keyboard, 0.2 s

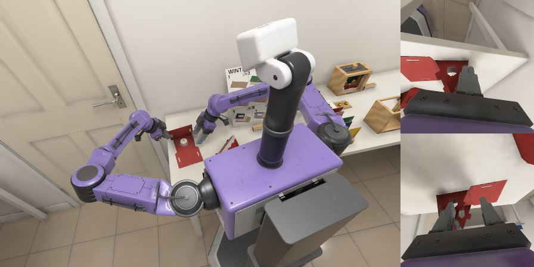R -98 767 671, -55 82 -16, 29 0 -96, 56. L -247 773 695, 36 88 31, -28 -21 94, 1. Base. Camera 829, -8 74 67, 99 11 0

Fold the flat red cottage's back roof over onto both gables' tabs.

L> d2 f1 s4 i3 j1 x1
